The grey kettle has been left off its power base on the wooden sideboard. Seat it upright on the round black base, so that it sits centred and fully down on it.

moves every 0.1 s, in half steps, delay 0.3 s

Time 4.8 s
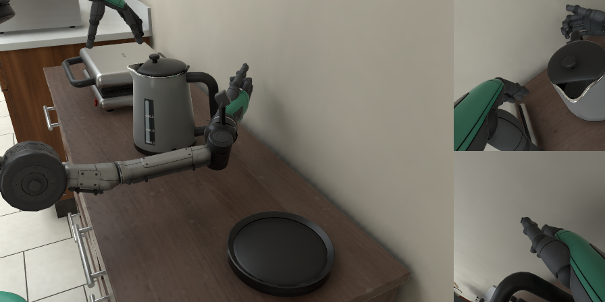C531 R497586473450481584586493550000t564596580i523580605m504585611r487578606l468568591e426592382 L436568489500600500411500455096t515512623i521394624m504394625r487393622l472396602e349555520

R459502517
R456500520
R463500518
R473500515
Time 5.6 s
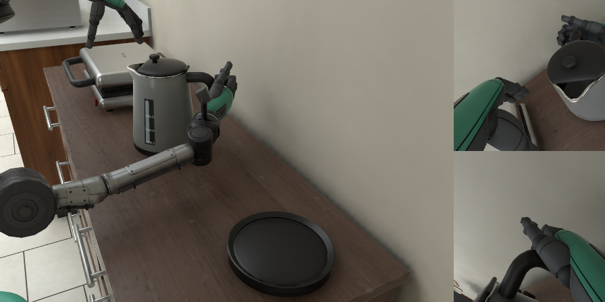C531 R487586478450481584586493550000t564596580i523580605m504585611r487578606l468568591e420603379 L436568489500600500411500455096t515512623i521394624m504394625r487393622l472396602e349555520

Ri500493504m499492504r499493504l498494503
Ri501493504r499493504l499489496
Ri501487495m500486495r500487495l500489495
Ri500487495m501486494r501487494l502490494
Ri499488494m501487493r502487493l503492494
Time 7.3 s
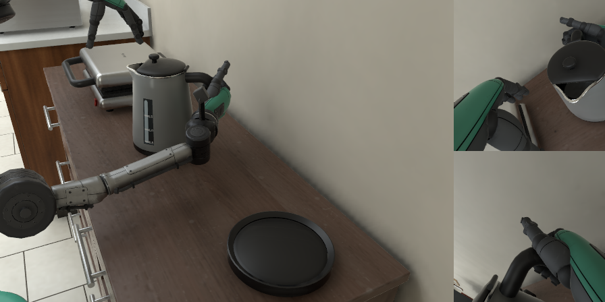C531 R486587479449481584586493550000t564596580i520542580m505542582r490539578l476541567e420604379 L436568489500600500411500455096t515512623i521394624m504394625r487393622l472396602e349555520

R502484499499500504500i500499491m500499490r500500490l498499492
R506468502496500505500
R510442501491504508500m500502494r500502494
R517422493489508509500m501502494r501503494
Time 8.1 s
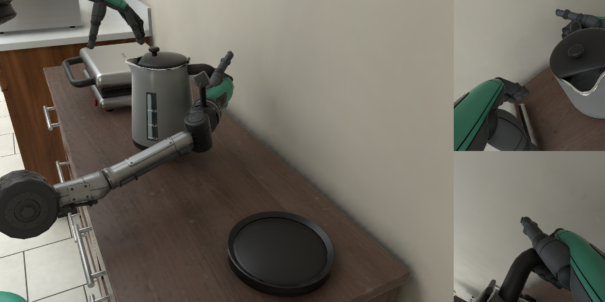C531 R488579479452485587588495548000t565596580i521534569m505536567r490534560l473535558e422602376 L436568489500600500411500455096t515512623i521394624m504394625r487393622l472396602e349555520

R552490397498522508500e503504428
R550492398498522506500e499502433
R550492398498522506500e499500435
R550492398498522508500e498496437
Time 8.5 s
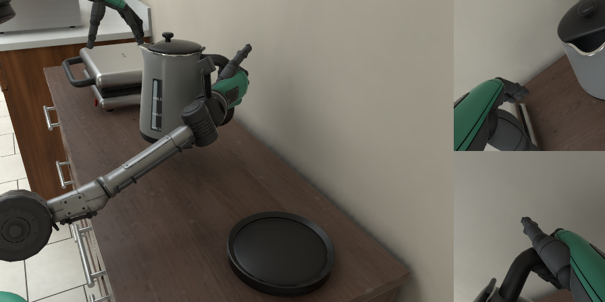C531 R499572463467487593594499533000t564596580i521535570m506536567r491534560l473536559e425603363 L436568489500600500411500455096t515512623i521394624m504394625r487393622l472396602e349555520

R550494396498522508500e497494441
R548492396500524508500e497492443
R546494397498524506500e496490444
R545494399498524508500e495488448
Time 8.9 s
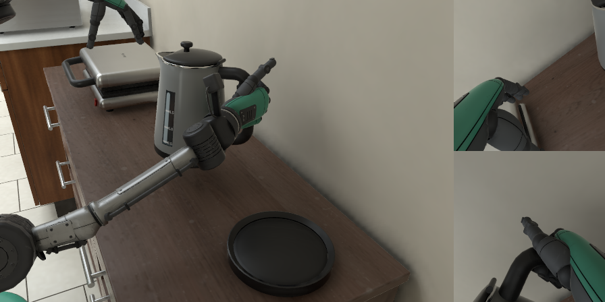C531 R511573442482487598598498518000t564596580i521535570m506536567r491535561l473536559e424604351 L436568489500600500411500455096t515512623i521394624m504394625r487393622l472396602e349555520

R546494397500524508500e496486453
R546494397500522508500e495484455
R545494394500522506500e498484458
R545496394500524506500e497484461
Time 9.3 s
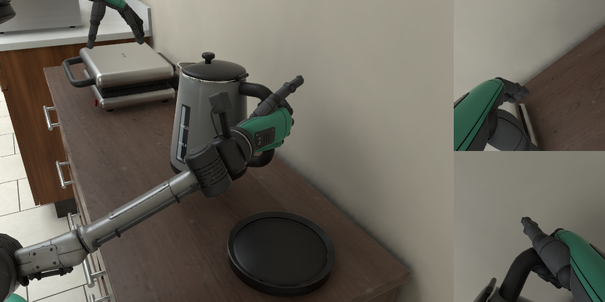C531 R522573421499487599600498500000t564596580i521535570m506536567r491535561l473536559e422604342 L436568489500600500411500455096t515512623i521394624m504394625r487393622l472396602e349555520

R544496396500524508500e498482466
R544494396502524509500e499480468
R542494398502524507500e501480469
R539496399502524507500e502480473
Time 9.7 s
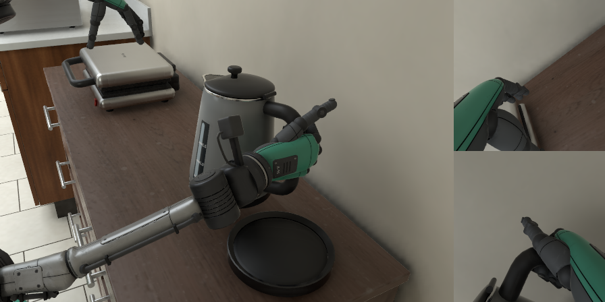C531 R532573399516487598599498484000t564596580i521535570m506536567r491535561l473536559e421603335 L436568489500600500411500455096t515512623i521394624m504394625r487393622l472396602e349555520

R536494409502522507500e504478478
R530494423502518507500e505478483
R521494444502514509500e504482487
R513496464502510509500e503484489
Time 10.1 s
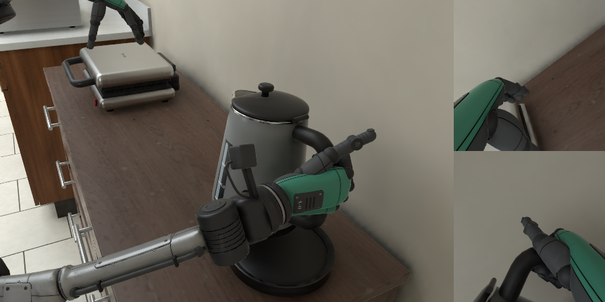C531 R542574378532487594594498467000t564596580i521535570m506536567r491535561l473536559e421601331 L436568489500600500411500455096t515512623i521394624m504394625r487393622l472396602e349555520

R507492483e502486488
R502494494504502507500e502490488
hold
R499494502505500510500
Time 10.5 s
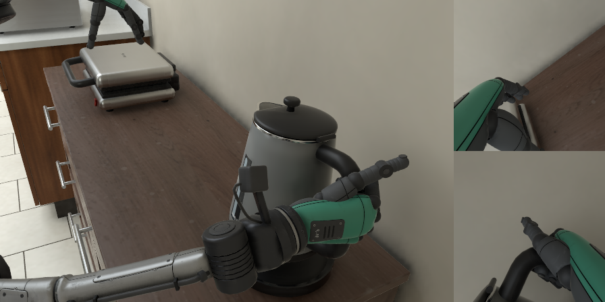C531 R547574365542487590590497457000t564596580i521535570m506536567r491535561l473536559e422599331 L436568488500600500411500455096t515512623i521394624m504394625r487393622l472396602e349555520

hold
R498490499505500510500
hold
R498492499
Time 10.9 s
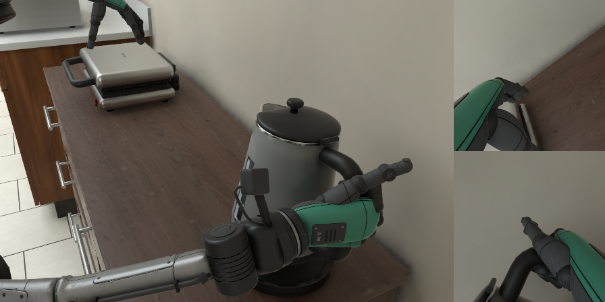C531 R548575364543487589590498456000t564596580i521535570m506536567r491535561l473536559e422599330 L436568489500600500411500455096t515512623i521394624m504394625r487393622l472396602e349555520

hold
R498494499504498507500
hold
R501496498505500506500
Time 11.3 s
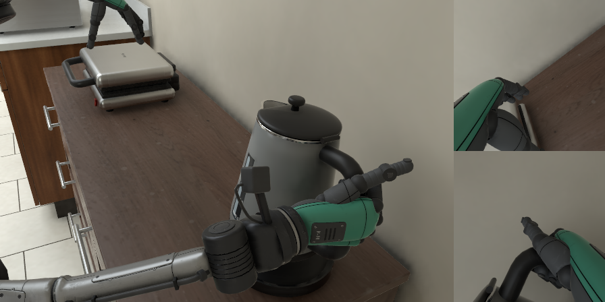C531 R548574364543487589590500456000t564596580i521535570m506536567r491535561l473536559e422599329 L436568489500600500411500455096t515512623i521394624m504394625r487393622l472396602e349555520

R501504496504500501500
R501512496504500499500
R498518499505500497500
R494516498505500497500
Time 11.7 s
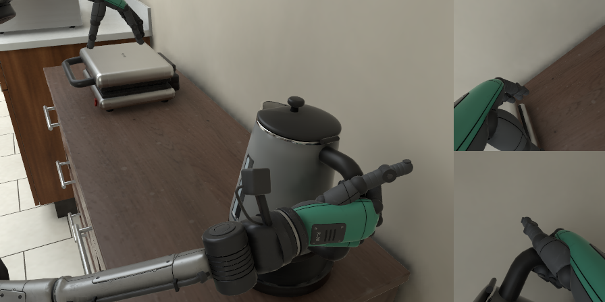C531 R548575364543486589590500457000t564596580i521535570m506536567r491535561l473536559e422599330 L436568489500600500411500455096t515512623i521394624m504394625r487393622l472396602e349555520

R494516500
R496512499505500504500
R498510501
R498508499
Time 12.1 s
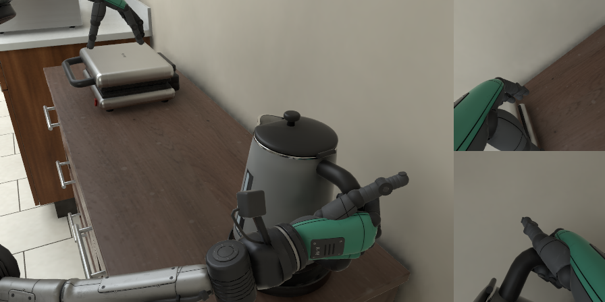C531 R548579364542483589590495456000t564596580i521535570m506536567r491535561l473536559e422602335 L436568489500600500411500455096t515512623i521394624m504394625r487393622l472396602e349555520

R498504499
R500500500
R500498500
hold
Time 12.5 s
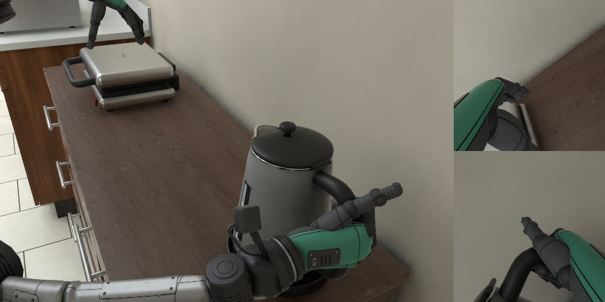C531 R547583364542482589590494456000t564596580i521535570m506536567r491535561l473536559e422604338 L436568489500600500411500455096t515512623i521394624m504394625r487393622l472396602e349555520

hold
hold
R499500496499500498500t500499500i501519509m499519514r497516515l498512508
R500500494i501534521m498535530r496529530l496522520
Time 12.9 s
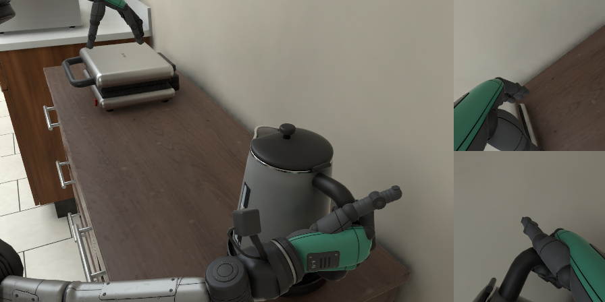C531 R547583363542482589590494456000t564596579i521535570m506536567r491535561l473536559e422604338 L436568489500600500411500455096t515512623i521394624m504394625r487393622l472396602e349555520

Rt501499501i502548527m498551535r496550538l494534526
Ri502547520m500541527r499543528l495535520
Ri501518510m501517512r500518513l499513509
R501504498i500499505m500500504r500498503l501500503
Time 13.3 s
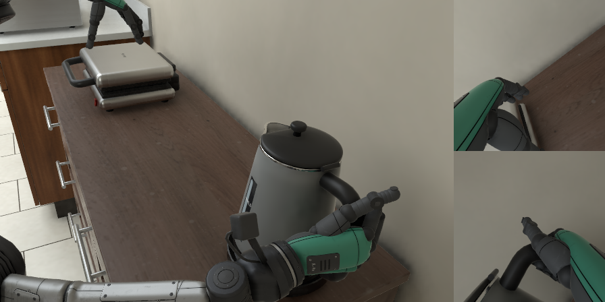C531 R547584363541482589590491457000t564596579i522550582m505552584r488548578l472546570e422603339 L436568489500600500411500455096t515512623i521394624m504394625r487393622l472396602e349555520

R500504485t499500499m500495501
R499502468i500494502m500497501r500496500l500497501
R498498445
R496492430i500498500e502478467
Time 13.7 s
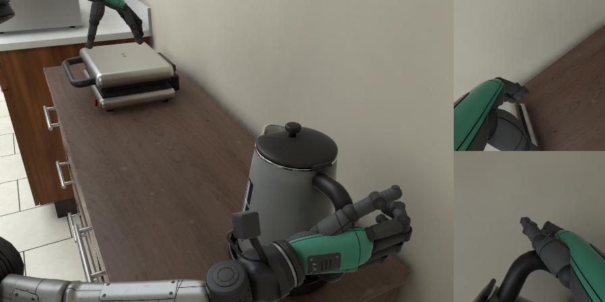C531 R547583362542482589590493456000t565595580i523586603m505587610r487582606l468571590e422603338 L436568489500600500411500455096t515512623i521394624m504394625r487393622l472396602e349555520

R483478418
R469462411
R454448419
R446440436
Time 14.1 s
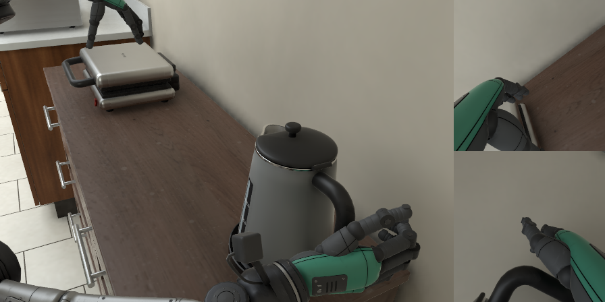C531 R547583353542482589590493456000t564595579i523580605m505584611r487578606l468568591e423601334 L436568489500600500411500455096t515512623i521394624m504394625r487393622l472396602e349555520

R451444456
R463456472
R481476488
hold
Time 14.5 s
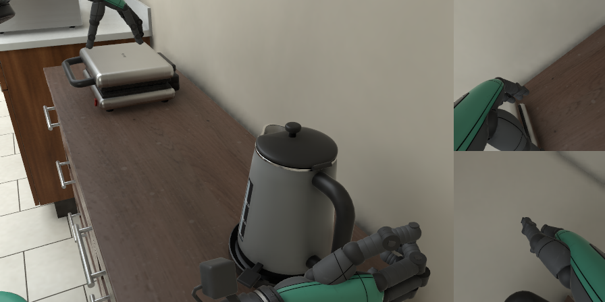C531 R539574336542482589590493456000t564595579i523580605m505584611r487578606l468568591e416601321 L436568489500600500411500455096t515512623i521394624m504394625r487393622l472396602e349555520

R500498500
hold
hold
hold
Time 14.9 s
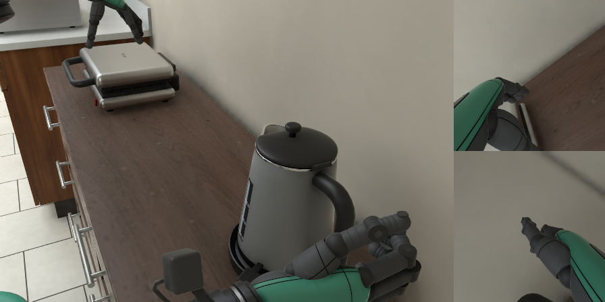C531 R534569333542482589590493456000t564595579i523580605m505584611r487578606l468568591e412601316 L436568489500600500411500455096t515512623i521394624m504394625r487393622l472396602e349555520

R498498499
hold
hold
hold
